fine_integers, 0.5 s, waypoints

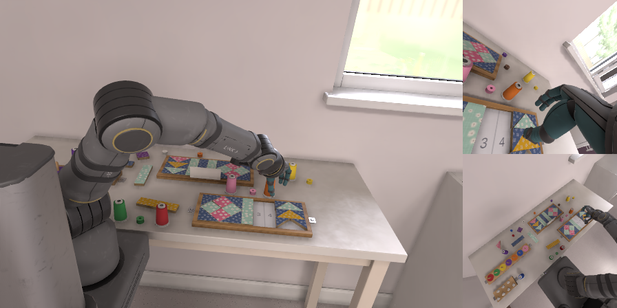R 314 -422 95, 16 -12 -98, 81 -56 20, 43, tips 12 12 104, 20 68 106, 6 67 106. Base. Camera -431 -306 567, 89 2 -46, 6 -100 7
31375,-42211,9515,26198,13726,1297,4304,1210,1170,10444,1991,6759,10576,583,6710,10572,0,0,0

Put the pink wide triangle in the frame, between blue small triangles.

41967,-23722,9464,22485,20163,1501,4321,1219,1146,10444,1989,6781,10577,579,6718,10568,-2,-10,-1
